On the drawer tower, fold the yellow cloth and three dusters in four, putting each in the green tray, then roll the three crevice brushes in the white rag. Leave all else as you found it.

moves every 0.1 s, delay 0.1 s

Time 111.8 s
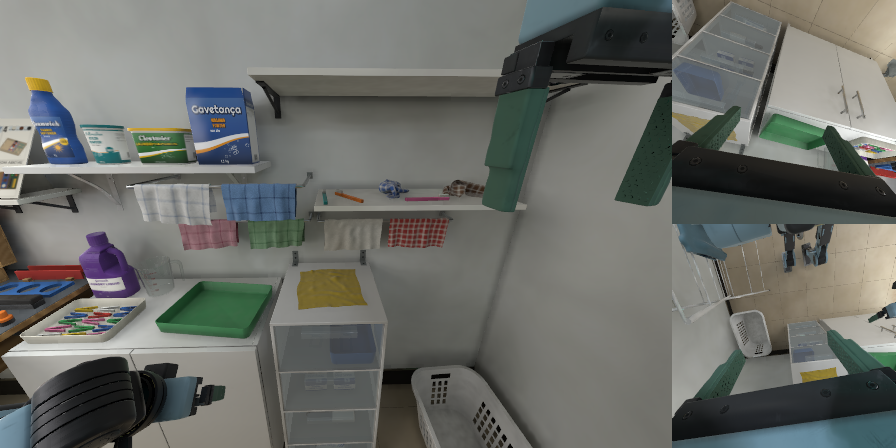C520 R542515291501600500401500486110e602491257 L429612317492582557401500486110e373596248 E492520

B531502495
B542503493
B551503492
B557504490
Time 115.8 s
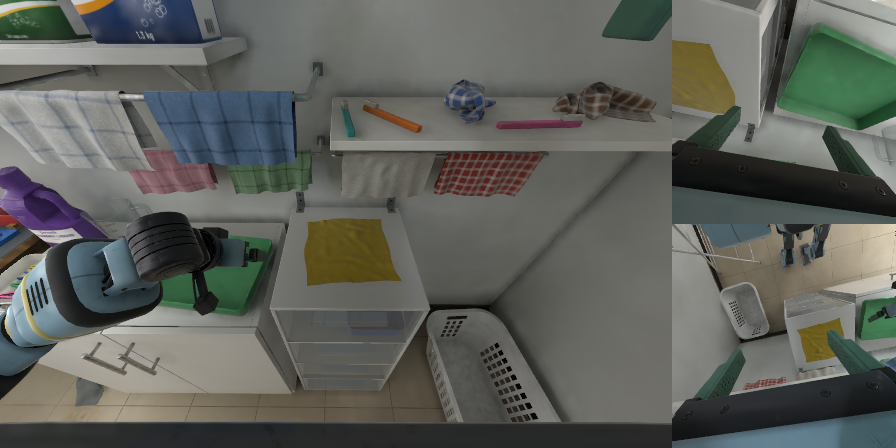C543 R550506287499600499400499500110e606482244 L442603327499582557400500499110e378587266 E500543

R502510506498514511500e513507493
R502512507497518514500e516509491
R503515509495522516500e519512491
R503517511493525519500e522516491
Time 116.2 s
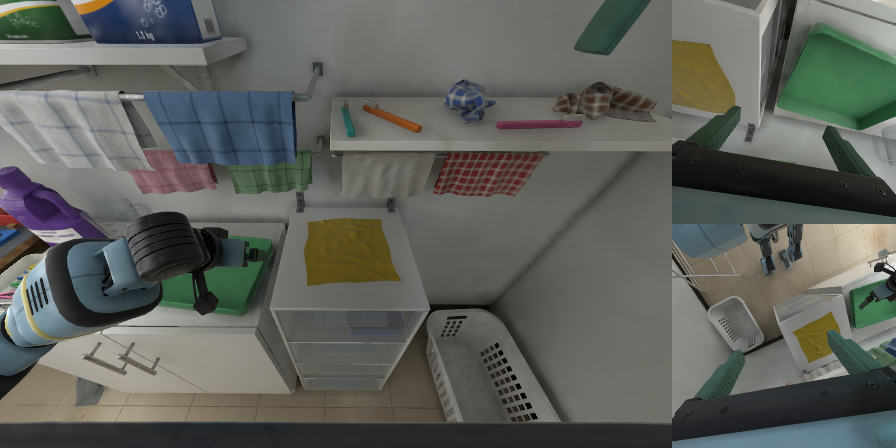C543 R550510289484599498403485520110e611485242 L442603327499582557400500499110e377587266 E500543

R502518513491529522500e524520490
R502517514489532524500e525523489
R502517516485533526500e526526489
R501517518481535529500e526529489
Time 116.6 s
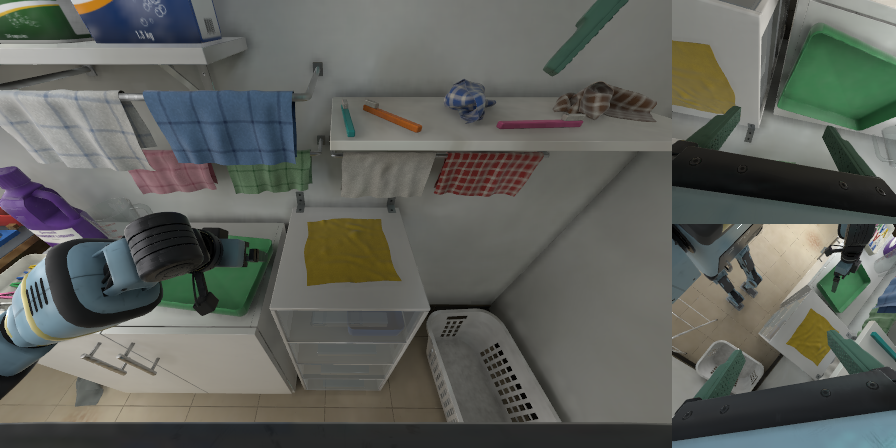C543 R551518294454589498429465561110e621493237 L442603327499582557400500499110e377587266 E500543

R502518520477536530500e526532489
R503517521474536532500e526536489
R504517523470536534500e524539489
R505519524466535535500e522542491
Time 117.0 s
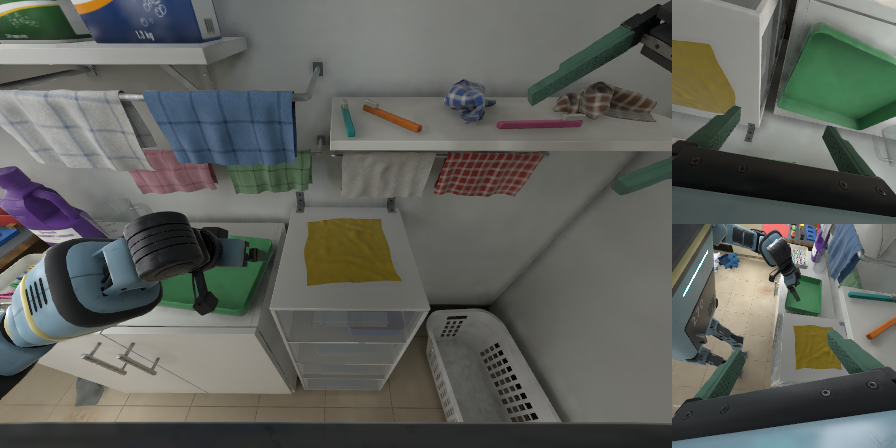C543 R552525303421561507487473596110e632507233 L442603327499582557400500499110e377587266 E500543

R506521525463532535500e519543494
R506523524462529535500e516543494
R506529523459527535500
R505531520459524534500
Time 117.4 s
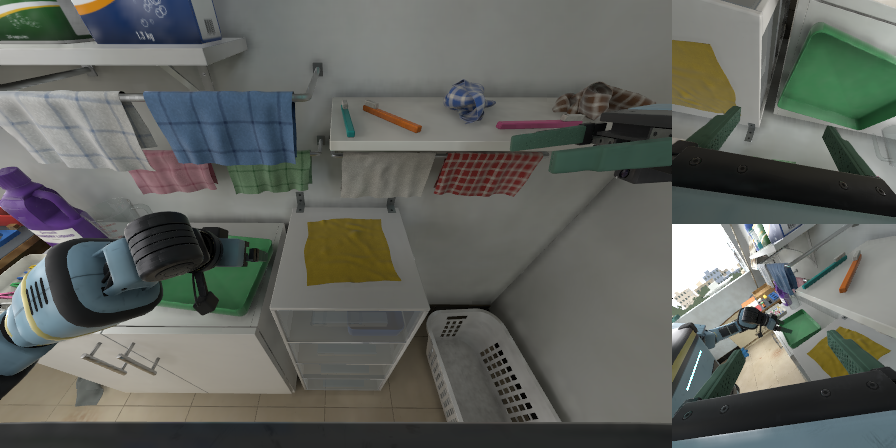C543 R554534313407524527534534588110e641525230 L442603327499582557400500499110e377587266 E500543

R502533518460520533500
R499536515460518532500e505542501
R496538512462515529500e503540501
R494537507465512526500
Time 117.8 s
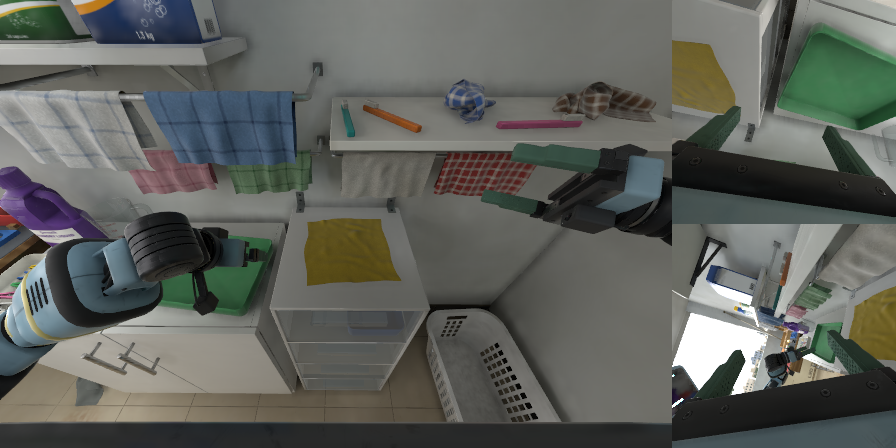C543 R555549321413503549523590537110e644543230 L442603327499582557400500499110e377587266 E500543

R492536504467510522500
R489530501472508519500
R489528499476506516500
R490524498480505513500
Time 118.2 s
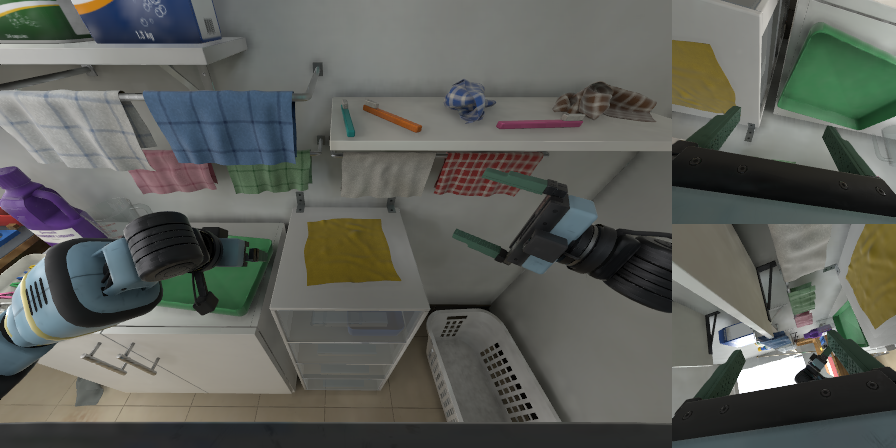C543 R551563323421501561492599487110e644557230 L442603327499582557400500499110e377587266 E500543

R492517498485503510500
R494512498490502506500
R497506499494501503500
hold
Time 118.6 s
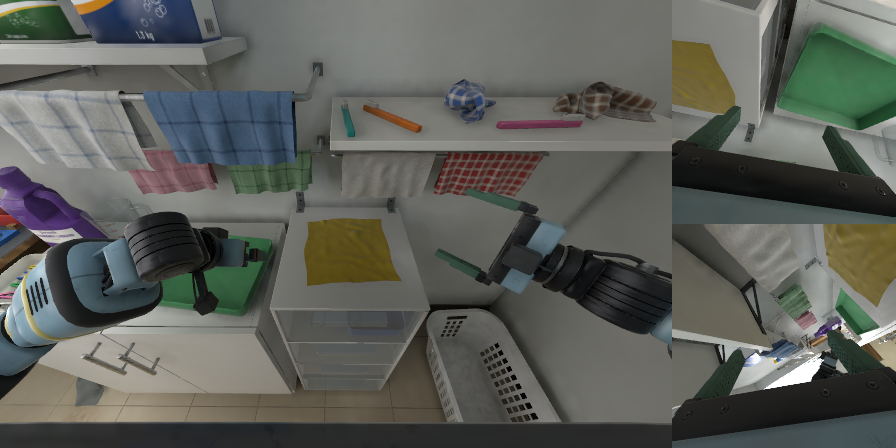C543 R547571322424505565476591465110e643563231 L442603327499582557400500499110e377587266 E500543

hold
hold
R501500500
R501501502499501501500
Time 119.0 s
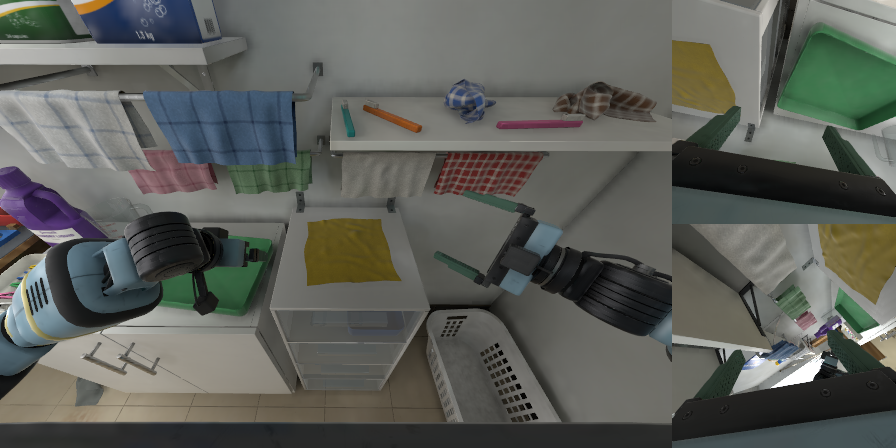C543 R547572322424505565475590463110e643563231 L442603327499582557400500499110e377587266 E500543

R502502505496504502500
R504504508494506504500
R505505511491508505500
R506507513489510506500
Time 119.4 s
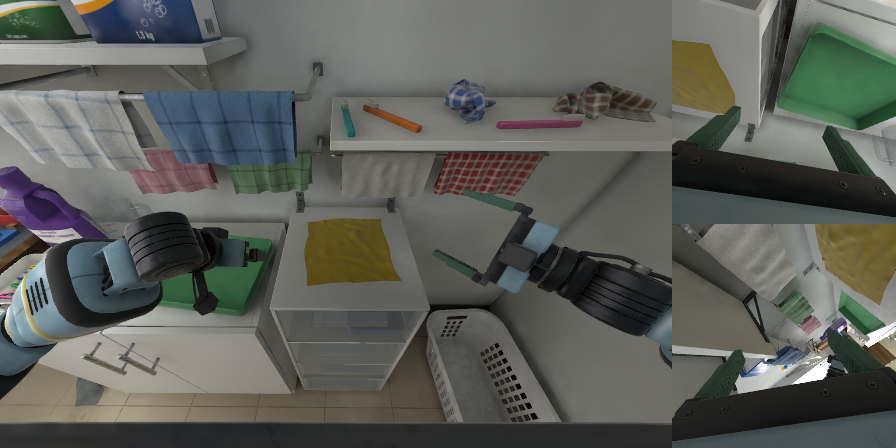C543 R548573324428507569469586459110e643565232 L442603327499582557400500499110e377587266 E500543

R506508514487511508500e496512507
R507511515485512509500e495513508
R507513515484514510500e494515510
R507516514482515511500e493517511
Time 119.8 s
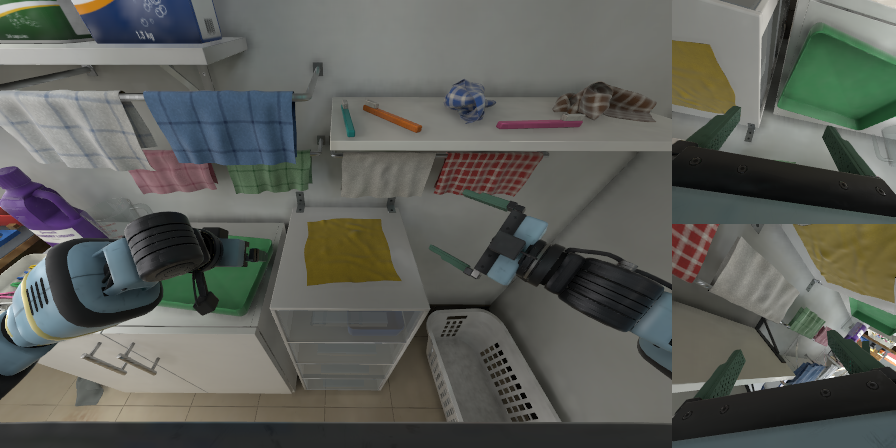C543 R551577331439514578452572449110e641570235 L442603327499582557400500499110e377587266 E500543

R506518512480516512500e492518513
R504518510480517512500e491518515
R502520507480517512500e489518517
R500521504479517512500e488517518
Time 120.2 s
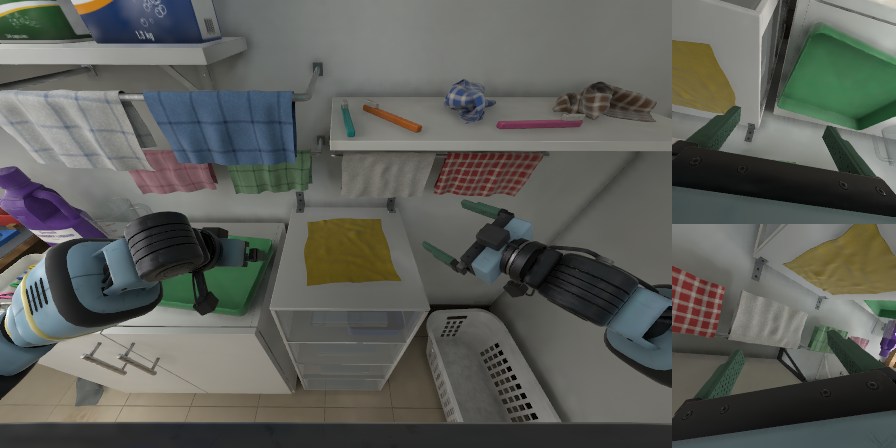C543 R553585336456529585428545447110e637577240 L442603327499582557400500499110e377587266 E500543

R499521500479516511500e487515519
R498521497479516510500e487514520
R497520494480516509500e486513522
R495517491481516507500e485511523
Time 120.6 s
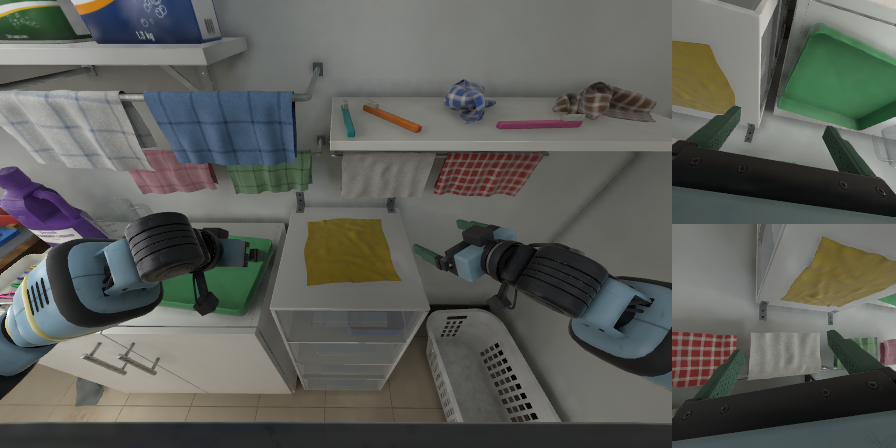C543 R553594335470550581411517457110e632584248 L442603327499582557400500499110e377587266 E500543

R495516489482515505500e484509522
R496513488484514504500e485507521
R496512487485514502500e485506521
R496509486487513501500e485504520
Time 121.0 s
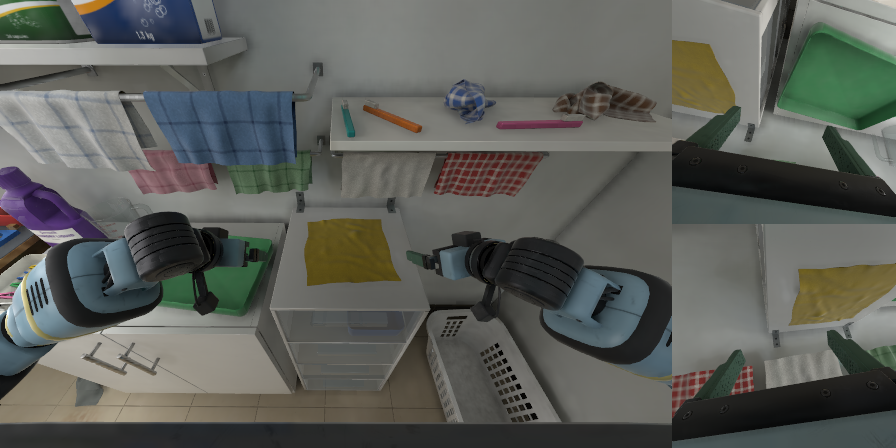C543 R551600330483568572403501476110e626588257 L442603327499582557400500499110e378587266 E500543

R497505487489511500500e487502518
R499506488490509499500e489502516
R499503489492508499500e490502514
R499501491494507499500e491501511
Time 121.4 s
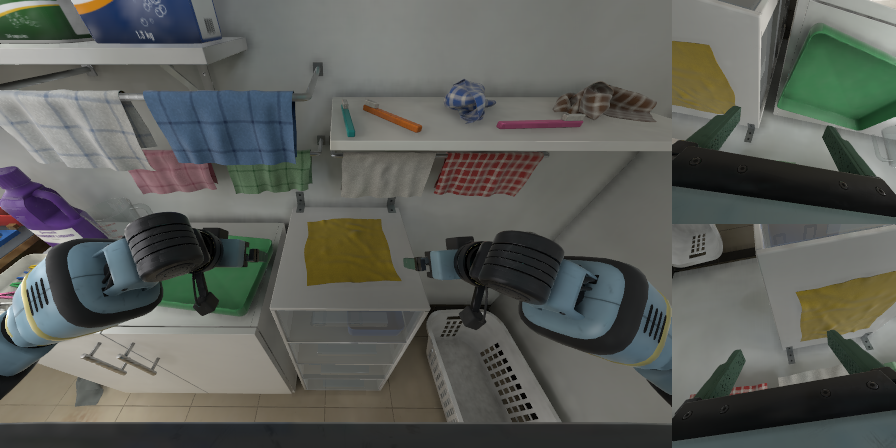C543 R550603325494578562400499491110e620590264 L442603327499582557400500499110e377587266 E500543

R499501493496505499500e493500508
R500501495497504499500
hold
hold
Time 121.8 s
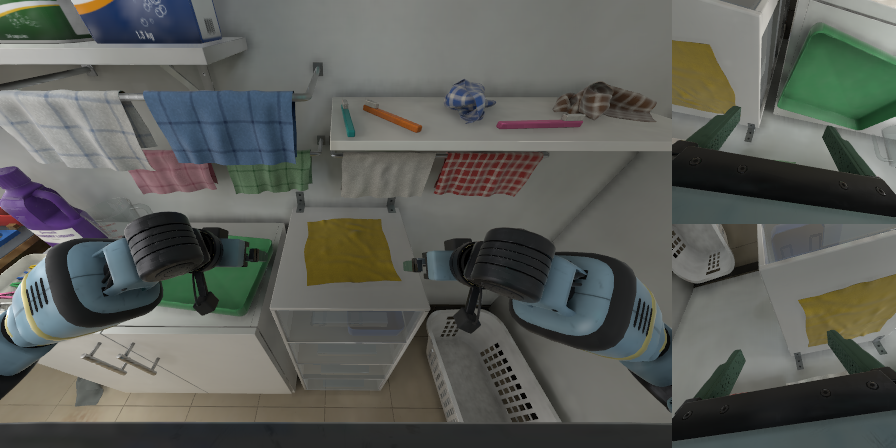C543 R550603322499582558400500499110e617590268 L442603327499582557400500499110e377587266 E500543

R500500501500500500495 L501500501500500500495
R498503505500499500500 L505503504
R496506511500499500491 L510506508501501500490
R494510518501498500500 L516510514502502500500
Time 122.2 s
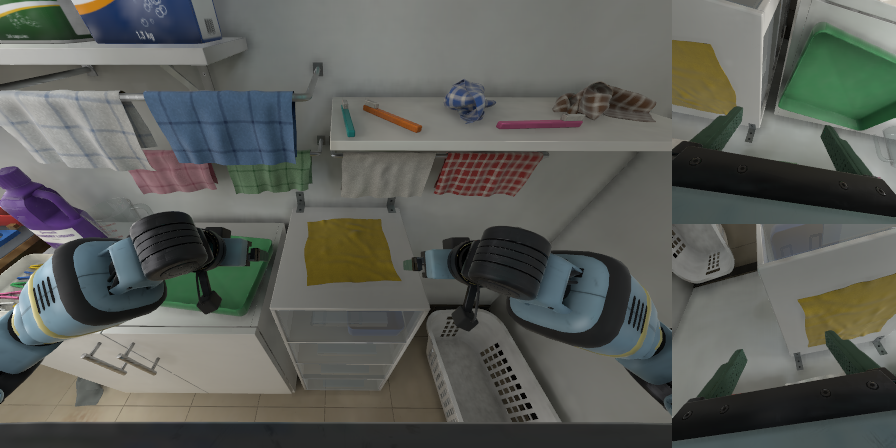C543 R549604324499582558400500498098e616590269 L443604328499582557400500499098e378588267 E500543

R491511523502497500489 L520512518502502500489
R490513527502496500500 L522513521502502500500
R489513530503496500490 L523513523503502500490
R489514530503497500500 L523514524503503500500
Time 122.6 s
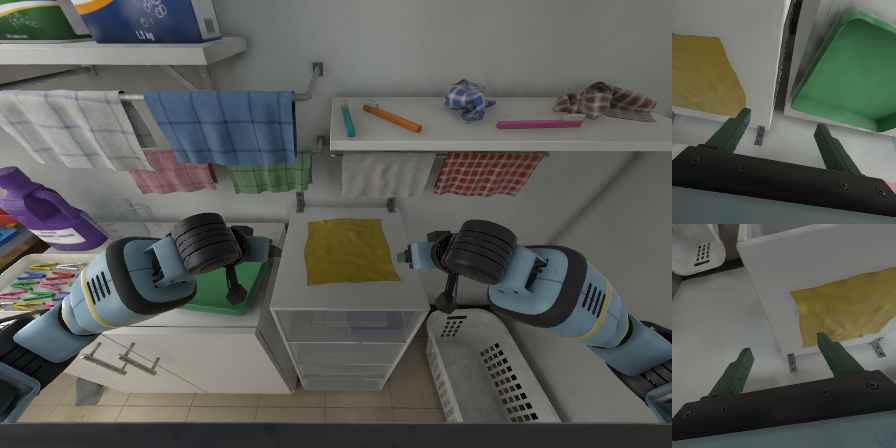C543 R545609334496580559400500494078e613592270 L452609336501580560400500502079e385591271 E500543

R489514530503497500489 L522514525503503500489
R489512531503496500500 L520512525503502499500
R489512531503496500494 L520512525503502499494
R489511531502497501500e488499511 L519511526502503500500
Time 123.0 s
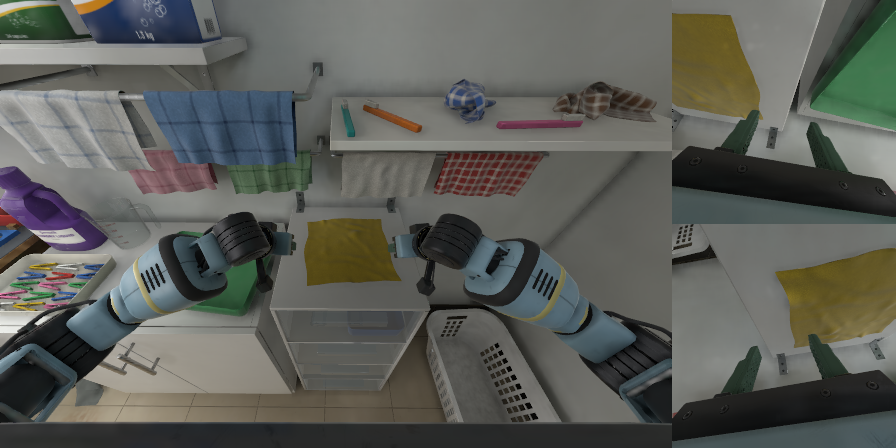C543 R540615347493578562401501489059e607595274 L461615347504578563400500506059e394594276 E500543

R489511531502497501497 L518512527502502500496
R489510532501497500500 L516511528501502500500e518498512
R490511532501497500496 L516511528500502500497e519496512
R489510532 L515509529e521496512
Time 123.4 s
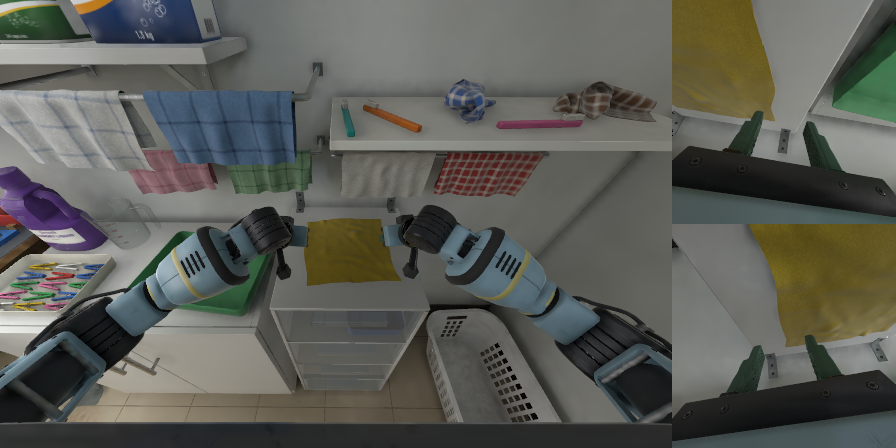C543 R535620361491577563401501485051e601594279 L468620359505577564400499509051e402595281 E500543

R489509532501498500497 L515509529501501499497e522497511
R489509532501497500500 L514510530
R490508533501497501497 L513509531500501500497
R490508531500498501500 L512508529500502500500
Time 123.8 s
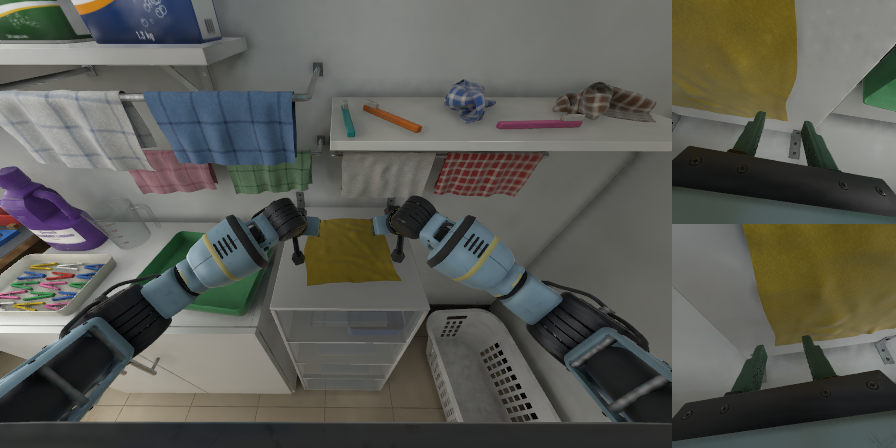C543 R531624375488576564402501481045e592593285 L475624372507577564401500510045e412593286 E500543

R491506528501498500500 L510506527
R492505523501498500500 L507505522
R495504517 L505503516
R498502509 L502502508
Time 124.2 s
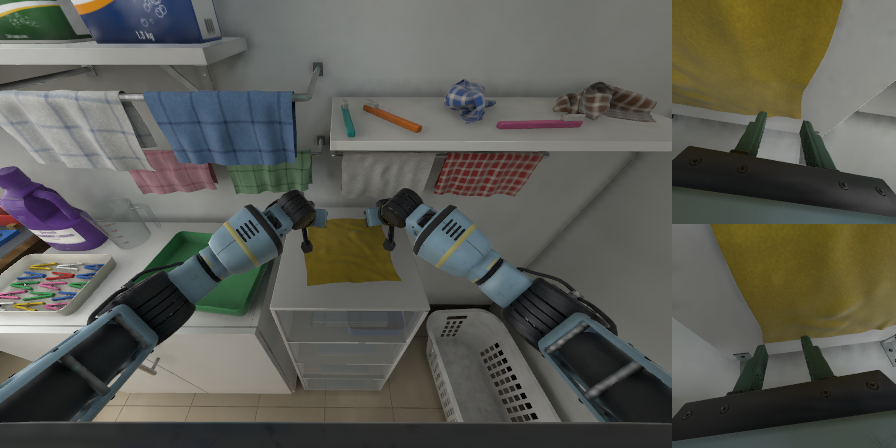C543 R527627386486576563402500478045e583591290 L479627383508577564401500512045e422591291 E500543

hold
R500499500 L499499500500501500500
hold
hold
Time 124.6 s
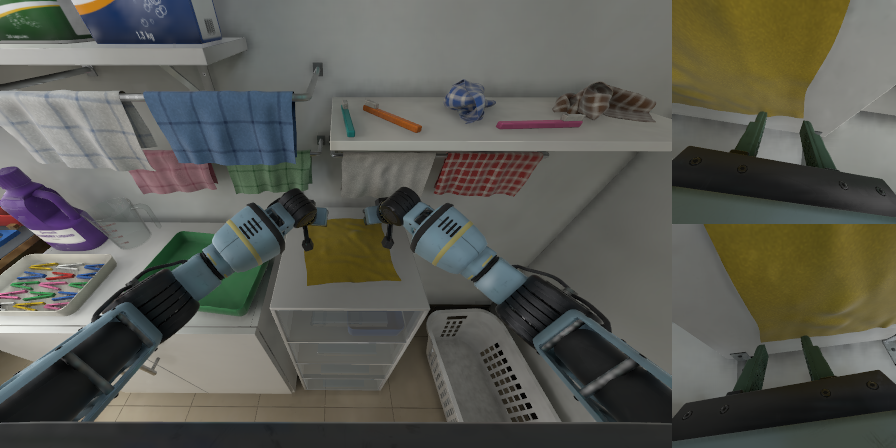C543 R527627387486576564402500478045e581591291 L479627384508577564401500513045e424590291 E500543

R500502502 L500502502
R500504503 L500504503
R500504503 L500504503
R499503503 L500504503501499500500
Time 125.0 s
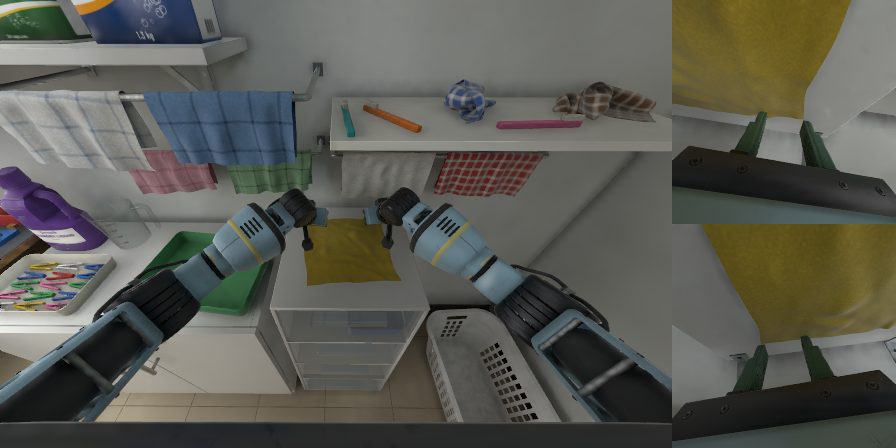C543 R527628388486576564402500478045e580591291 L479628385508577563401500513045e424590292 E500543

R499504504 L501503503
R500504503 L501504503
R501502502
hold
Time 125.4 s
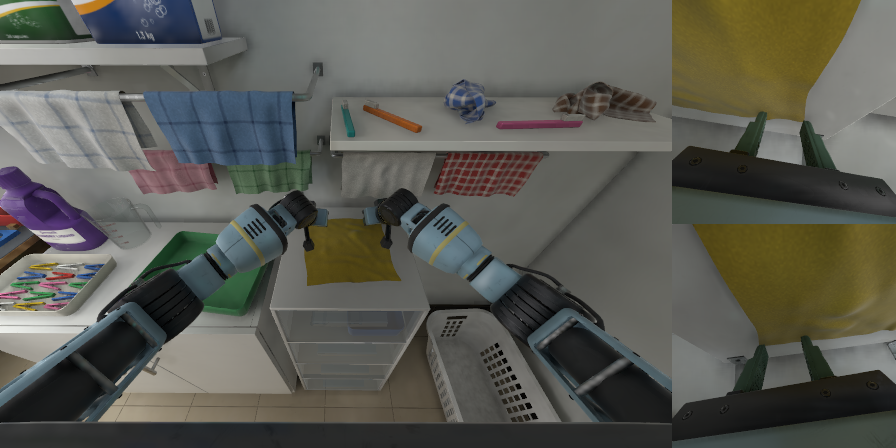C543 R527630389486576564402500478045e579591291 L479630386508576564401500512045e425590292 E500543

R500500500
hold
hold
R500502500 L500502500
R500503500 L500503500
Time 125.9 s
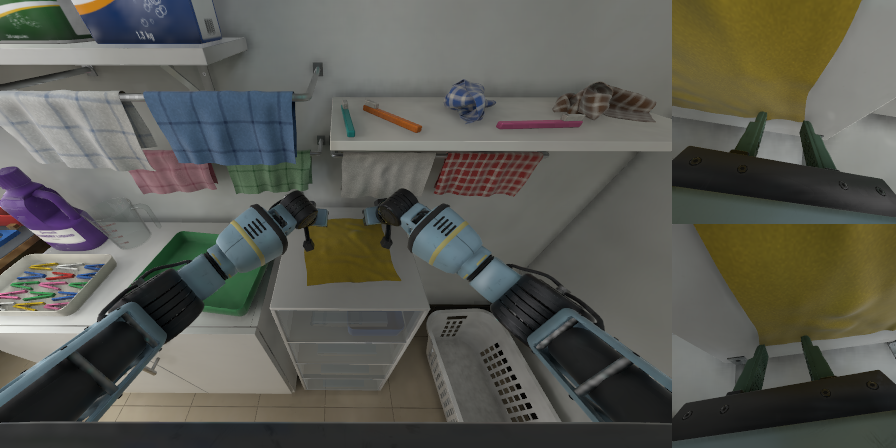C543 R527630389486576564402500478045e579591291 L479630386508576564401500512045e426590292 E500543

R500503500 L500504500
R500503500 L500503500500500499497
R500504500500500501497 L500504500500500499508
R500504500500500501508 L500505500
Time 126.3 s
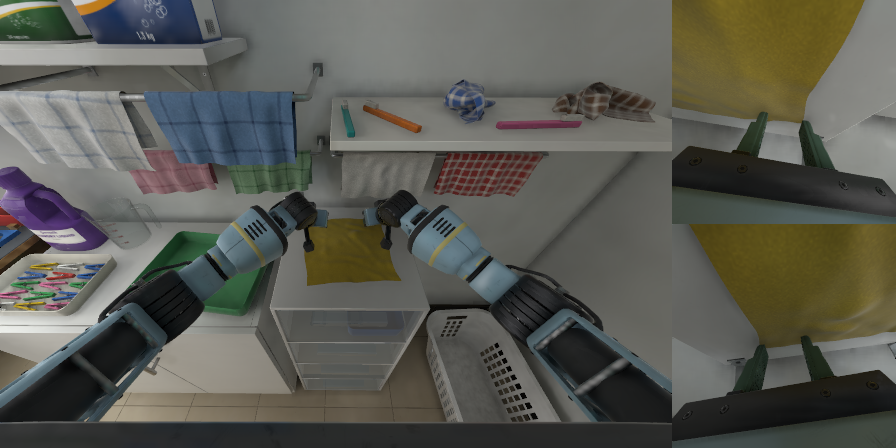C543 R527631390486575564402500478045e578591292 L479631386508576565401500512043e426591292 E500543

R500505500 L500505500499500500500
hold
hold
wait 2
R500504500499500500494 L500505500499500500493
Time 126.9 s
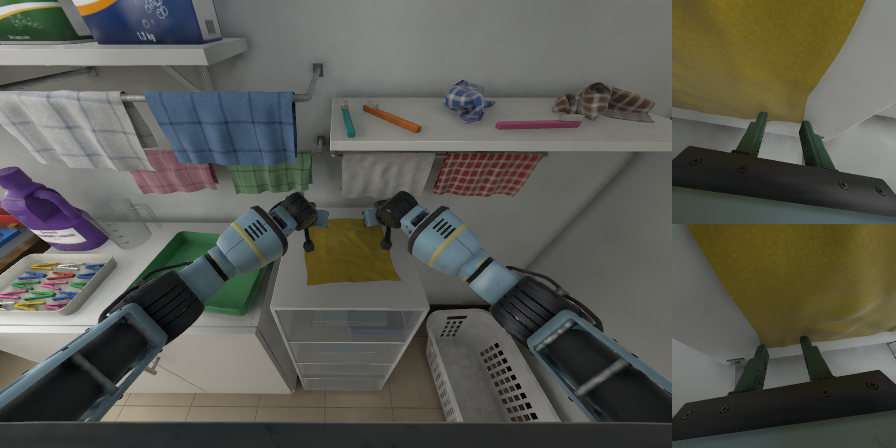C543 R527631390485575565402500478043e579591291 L479631387508576565401500512044e426591292 E500543

R499504500 L501505500
R498504500499500500495 L502504500499500500490
R497503500 L503504500
R497503500499500500494 L502504500499500500496
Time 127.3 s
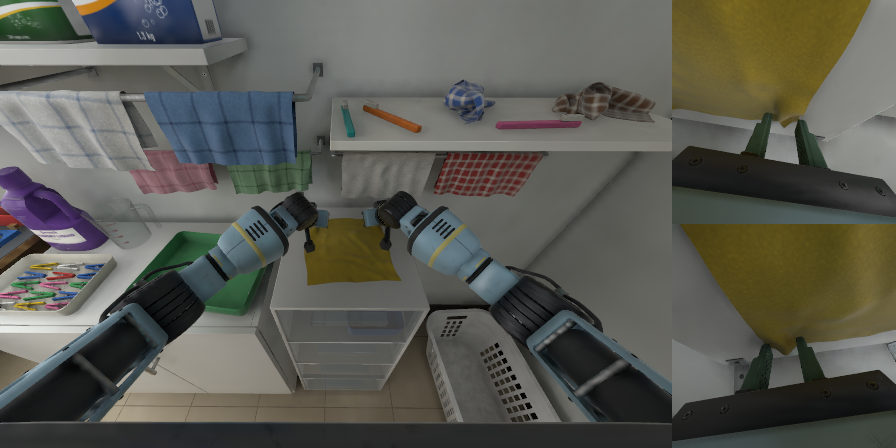C543 R526631390486575565402500478033e578592291 L480630386508576565401500512032e426591292 E500543

R497504500 L502504500
R497503499499500500496 L502504500499500500494
R497503499 L503504500
R497504500499500500494 L503504500499500500495
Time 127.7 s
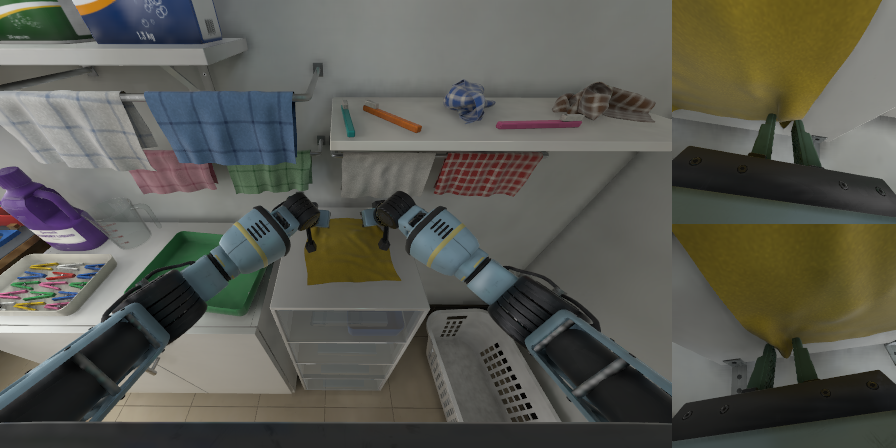C543 R525631389486575565402500478023e578592291 L481630386508576565401500512022e427591292 E500543

R497504500 L503504499
R497504499499500500495 L502504500499500500495
R497504499 L503504500
R497504499499500500494 L503504500499500500494
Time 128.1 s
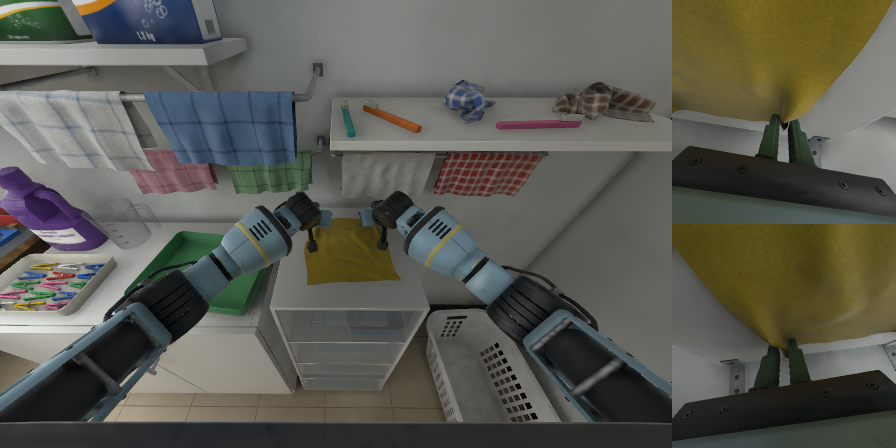C543 R524631389485575565403500478013e577592292 L482630386508576565401500512013e428590292 E500543

R497504500499500500494 L503505499499500500494
R497504500 L503504500
R497504499 L503504500
L502505500
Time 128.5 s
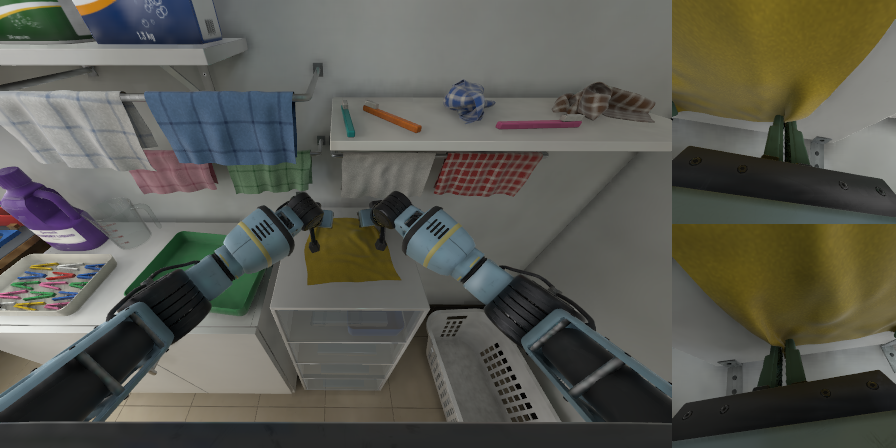C543 R523631389486575565402500478007e576592292 L483630386508576564401500512005e429590292 E500543

hold
R499504500
L500504500
hold
L500505500499500500495
hold
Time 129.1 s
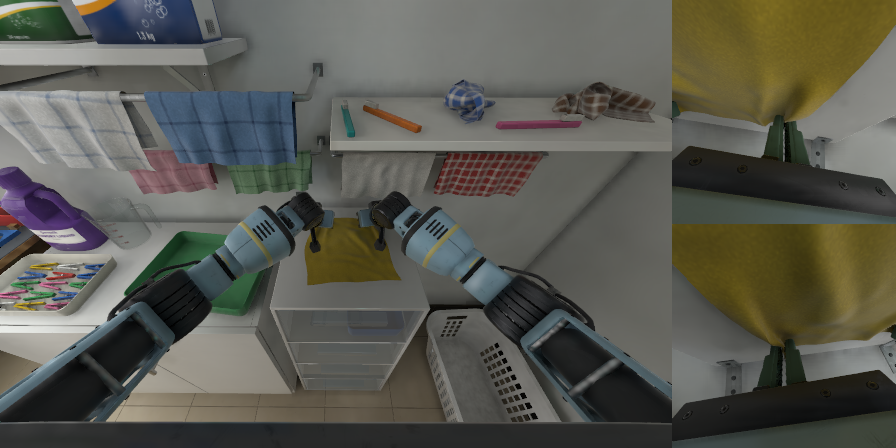C543 R522631389486575565402500478007e576592292 L483630386508576565401500512004e429590292 E500543

hold
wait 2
R500502499 L500502498
R500500497 L499500497
R500496495 L498496495
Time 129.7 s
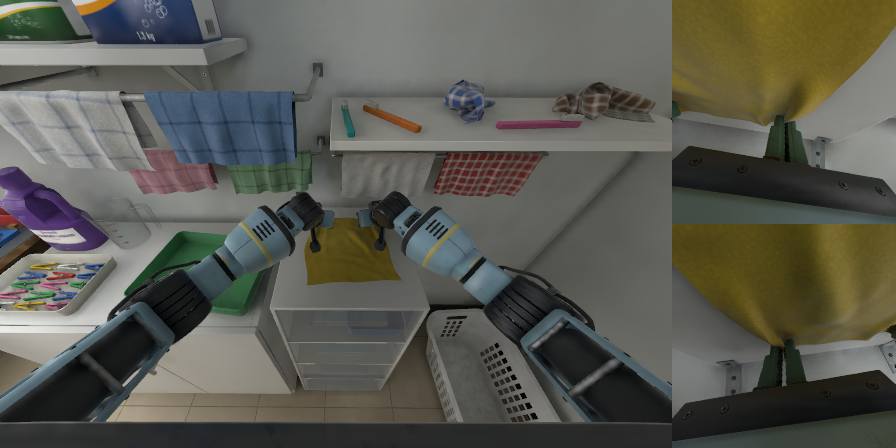C543 R522630389485575564403500478007e576592292 L484630385508576564401500512002e429590292 E500543

R501491493499500500500 L498491494499500500500
R501488492 L500489492
R501489492 L500489491
R501490491 L500490490
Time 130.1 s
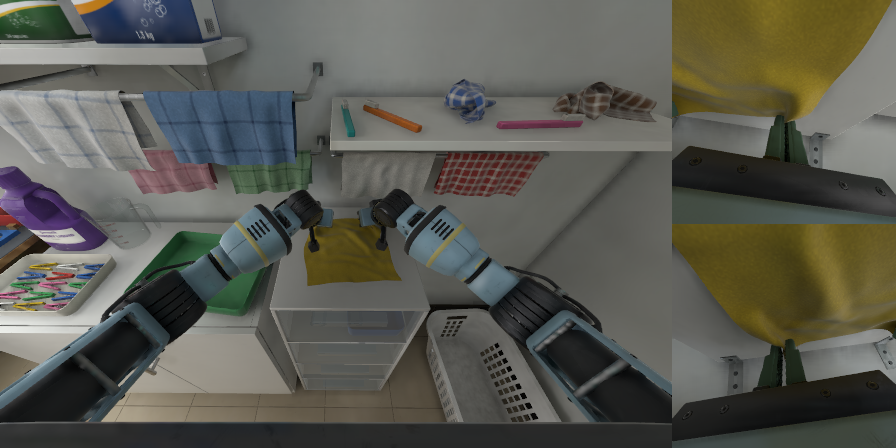C543 R522627386485576564403500478006e579592291 L483627383508577564401500512002e426590292 E500543

R501490490500501500500 L500490491501500500500
R500490490 L500490490
R500491490 L500490489501501500500
R501491489501500500500 L500491489
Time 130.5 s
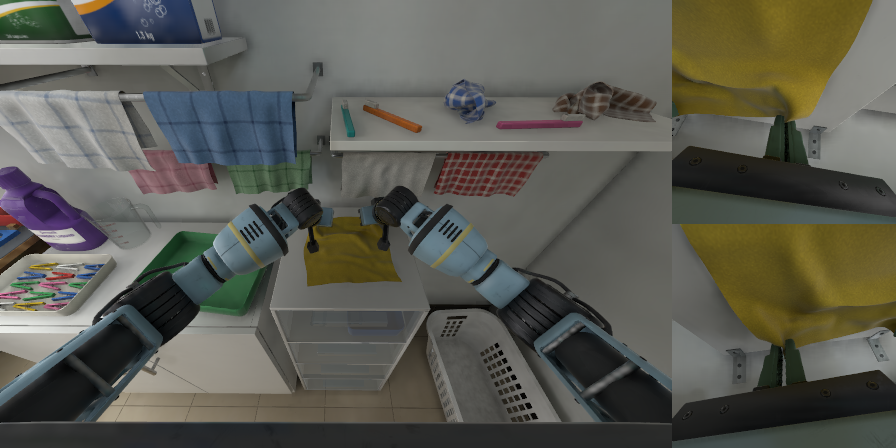C543 R523622382486576564402500478006e582592290 L483622379508576564401500512002e423591291 E500543

R501492489 L500492489501500500500
R501492488 L500492489
R501492489 L500493489501500499500
R501493488501500501500 L501493488502500499500
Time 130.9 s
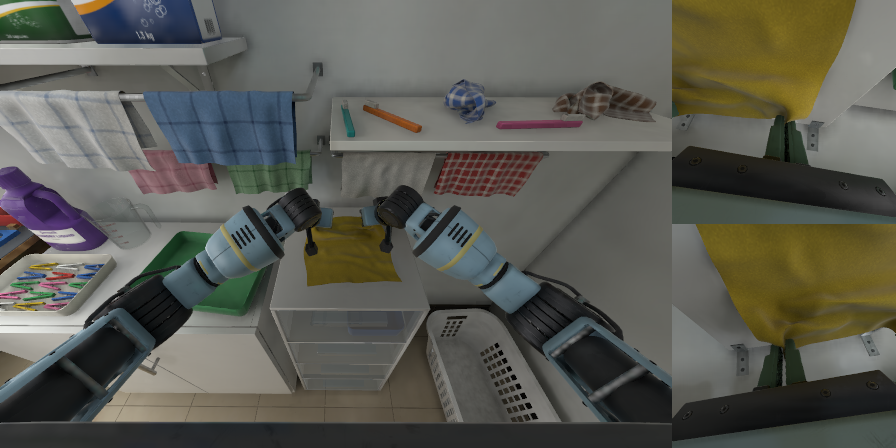C543 R523618377486575565402500478006e585592288 L483618374508575566401500513002e420592290 E500543

R501494488502500501500 L501494488
R502494488 L501494488501500500500
R502494488501500500500 L501494488501500500500
R501494488502500500500 L501494487502500500500
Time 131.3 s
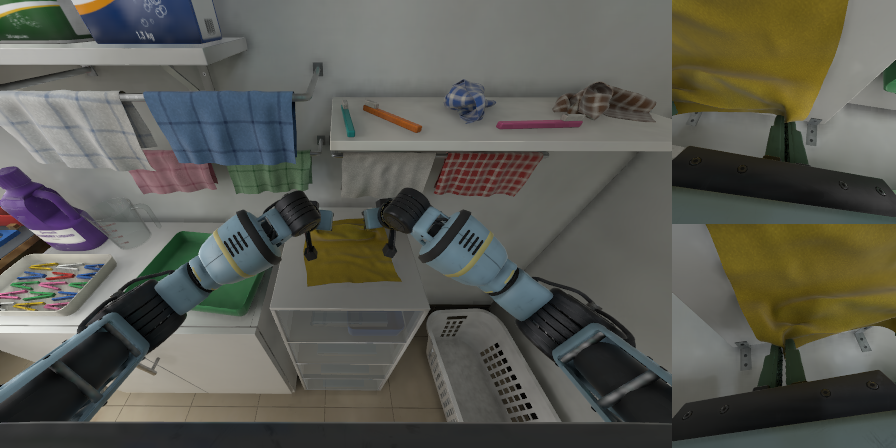C543 R524615372485573566402500478006e588593286 L483615369509573567401500513002e418593288 E500543

R502494487 L502494486e494500498
R502494486501500501500 L502495486501500500500
R502495486501500501500 L502495487501500500500
R502497487501500500500e509500496 L502497487501500500500
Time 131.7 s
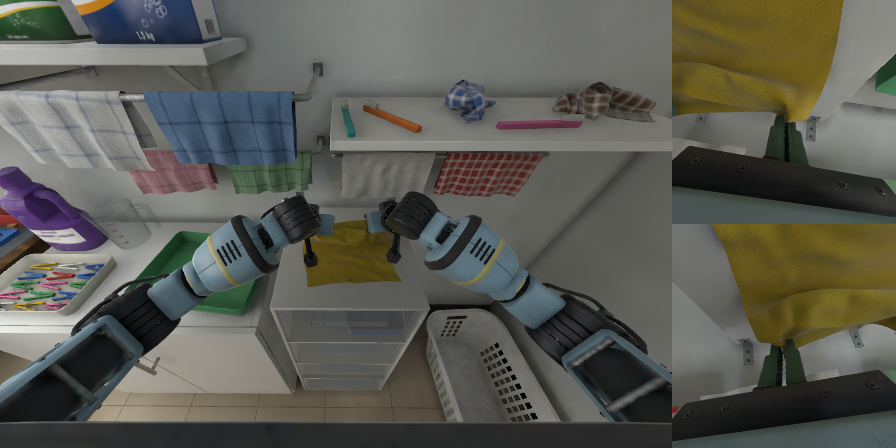C543 R525612366484572568402499478006e592595284 L484612363509572569401500513002e415594287 E500543

R501496489502500500500 L502496488502500500500
R501497491 L501498490
R501499493 L501498493
R500500496
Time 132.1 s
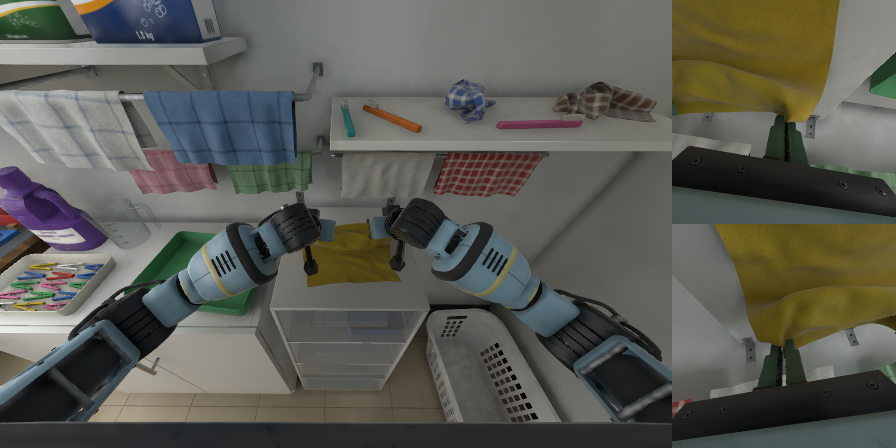C543 R525610361484570570402500478006e595595282 L485610358509570571401500513002e414595286 E500543

L500500499
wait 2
R500500500
hold
R500500499501500500500 L500500499501500500500
R501500496502500500500 L500500496502500499500
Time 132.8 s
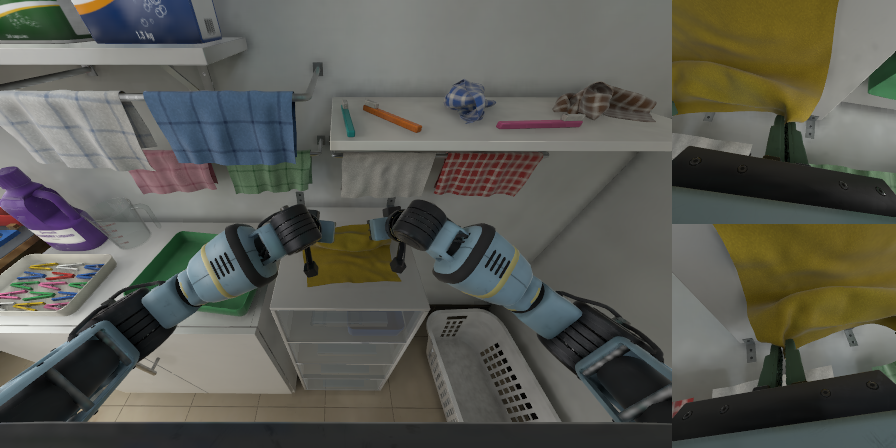C543 R525610360484570569402500478006e596595282 L485610357509570571401500513002e414595286 E500543

R502501493503500500500 L501501493503500499500
R503501490504500501500 L501501490504500500500
R503502488505500501500 L501502488505500500500
R503502487506500501500 L501503487506501499500
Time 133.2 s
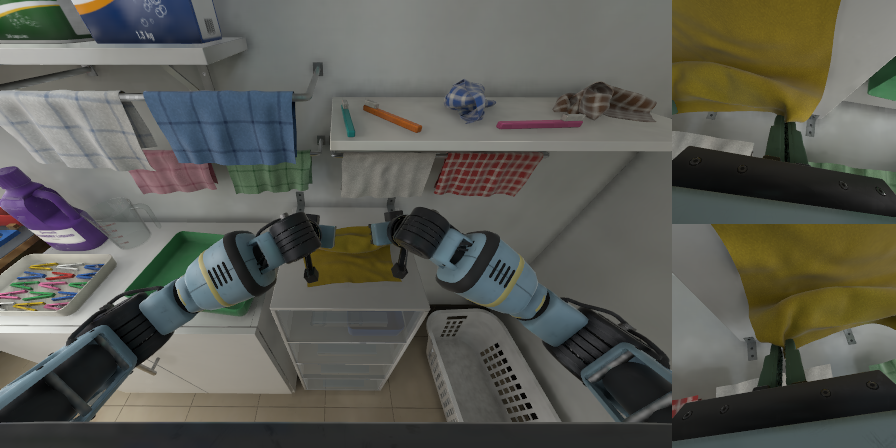C543 R526611357484567572402500478006e598597279 L485610354509567574401500513002e413597284 E500543

R502502486506499501500 L501503486506501499500
R502503486506499501500 L501504486506500499500
R503504487507500501500 L501504487506500499500
R502504487507500501500 L501505487506500499500e494506492
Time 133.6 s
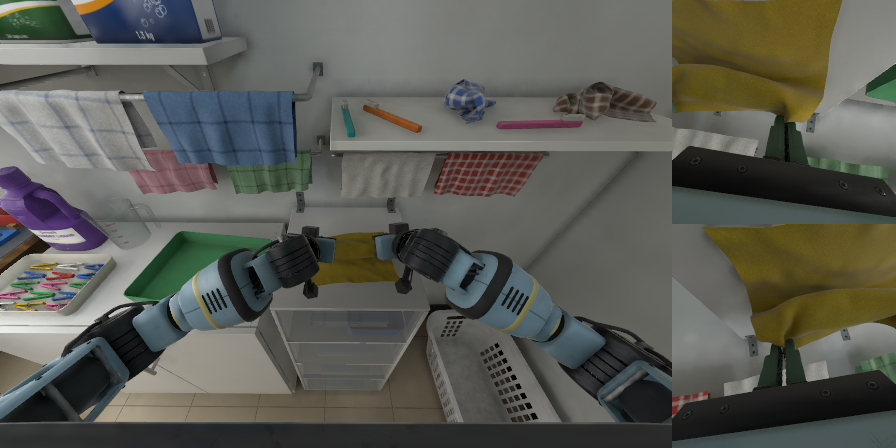C543 R527611351482560578403500478006e602600273 L485611348511560579401500513002e410601280 E500543

R502504487506500501500 L501504488506500499500
R502505488506500501500 L501505488506500500500
R502507488506500501500 L501507488506500500500
R502507488506500501500 L501508488506500499500
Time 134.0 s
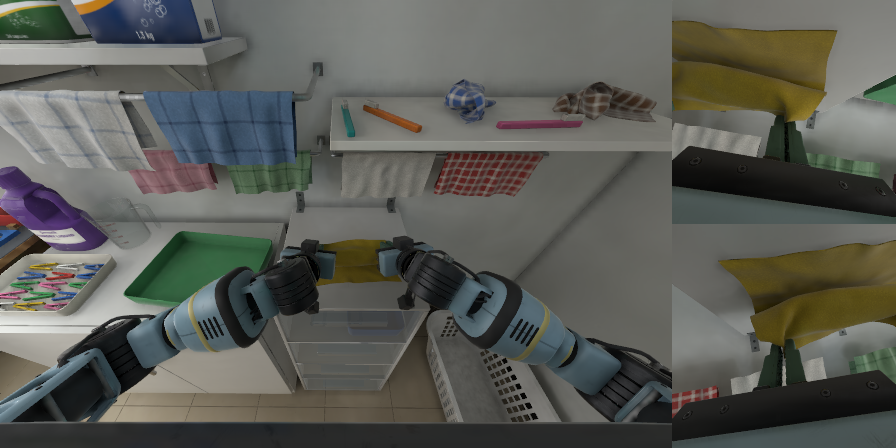C543 R528613346481552583403500478006e606603267 L486613343511553584401500513002e408604276 E500543

R502508488506500501500 L501508488506500499500
R501509489506500502500e506505485 L501509488506500499500
R502510489505500501500 L501509489506500499500
R502509490505500501500 L501509490506500500500
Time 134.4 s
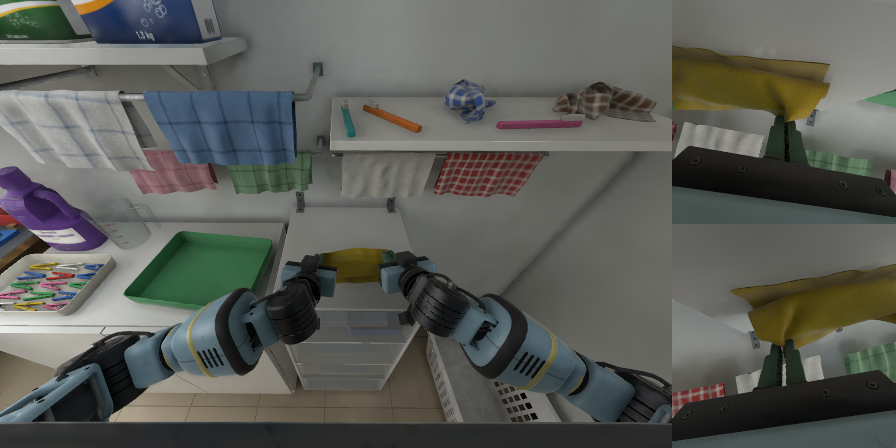C543 R529617341480544587403500478006e608606260 L486617338512545589401500513002e407608271 E500543

R501509491505500501500 L501509492505500500500
R501507493504500501500 L501507494504500499500
R501505496 L500505496
R500502499501500500500 L500502498
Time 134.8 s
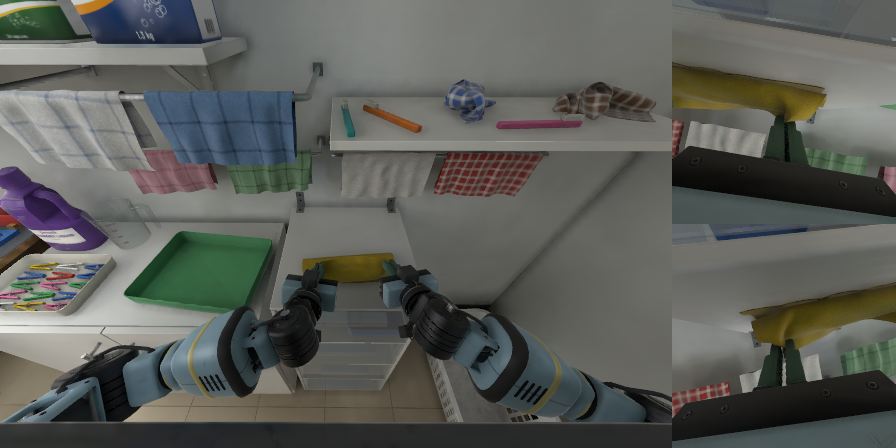C543 R530620337479538590403500478006e610608254 L487620334512538592401500513002e406611267 E500543

R500501500
hold
hold
hold
R501496502 L501497503501500500500
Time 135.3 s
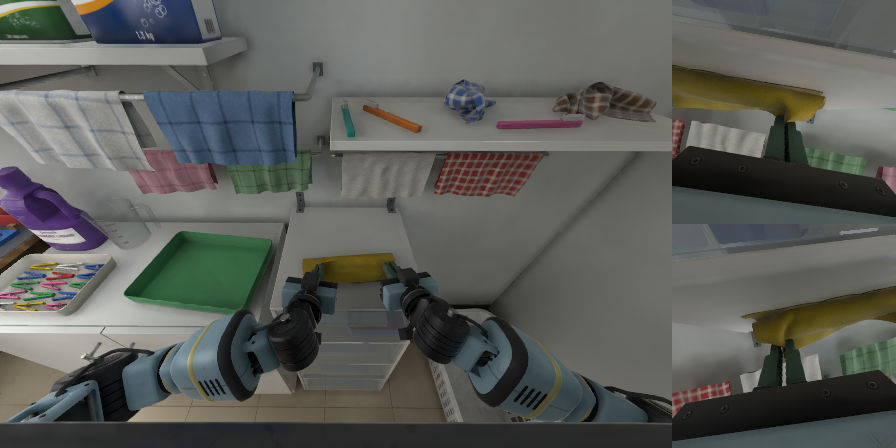C543 R530621336479537590403500478006e610609253 L487621333512537592401500513002e406611266 E500543

R503492505501500500500 L503493506e502495507
R504488507502500501500 L504488509501500500500
R505486509502501501500 L505485512502500500500
R505483510502501501500 L505484513502500500500
